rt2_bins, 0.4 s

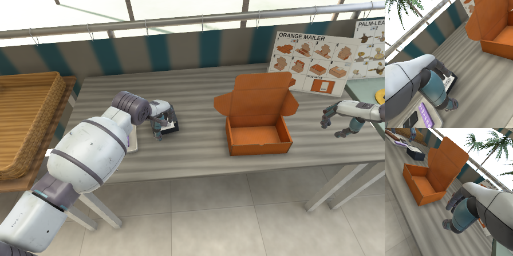R 638 -254 934, 12 7 -99, 83 53 14, 31, tips 22 32 153, 30 84 154, 6 83 154. L 717 382 926, 1 0 -100, -93 37 0, 77, tips 22 -9 153, 29 -106 155, 6 -107 154. Base. Camera 167 278 1590, 63 -1 -78, -7 -100 -4

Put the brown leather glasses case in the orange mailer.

0 128 128 128 128 128 128 188 128 128 128 128 128 128 128 128 128 139 199 129 128 128 171 89 128 128 128 128 128 128 128 128 128 128 128 128
